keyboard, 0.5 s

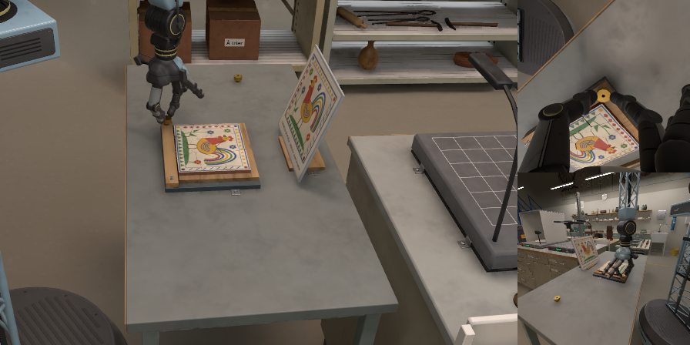R -195 946 1594, 0 100 0, 51 0 86, 21, tips 0 -24 177, 30 126 155, 0 21 178, -30 126 155. Base. Camera 1013, 4 58 81, 100 -7 0

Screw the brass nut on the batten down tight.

> a1 e62 x4 thumb 0 0 -1 middle 0 -2 1
